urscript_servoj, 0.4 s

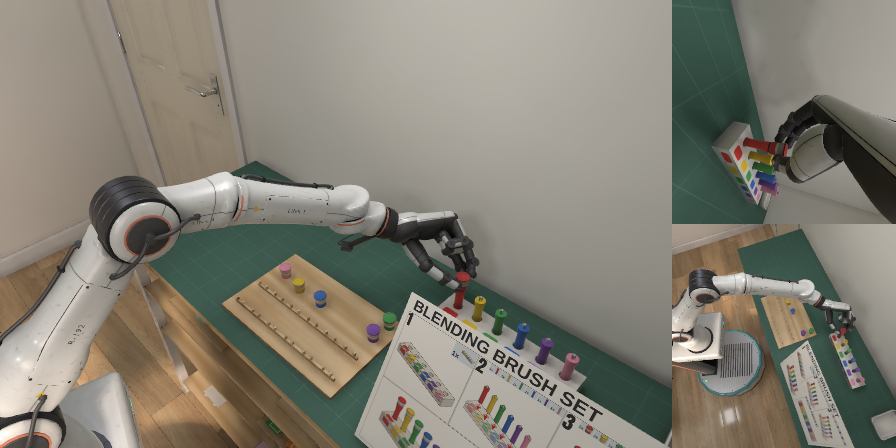R joints -8 40 79 -92 37 26, 878 -57 126, 25 -76 -60, 95 30 1, 21, tips 21 46 175, 34 88 177, 9 89 178, -15 61 79, -31 60 72. Torso joints 450. Camera 307 -573 856, 37 69 -62, 86 -50 -4
servoj([-0.1349, 0.6995, 1.3788, -1.6123, 0.6526, 0.4584])
rq_move(215)
set_thumb([0.021, 0.046, 0.175])
set_index([0.034, 0.088, 0.177])
set_middle([0.009, 0.089, 0.178])
set_ring([-0.015, 0.061, 0.079])
set_little([-0.031, 0.060, 0.072])
set_torso([0.450])

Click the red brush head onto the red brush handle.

servoj([-0.1313, 0.7156, 1.3818, -1.6351, 0.6461, 0.4894])
rq_move(244)
set_thumb([0.024, 0.069, 0.168])
set_index([0.032, 0.079, 0.175])
set_middle([0.009, 0.076, 0.172])
set_ring([-0.015, 0.062, 0.079])
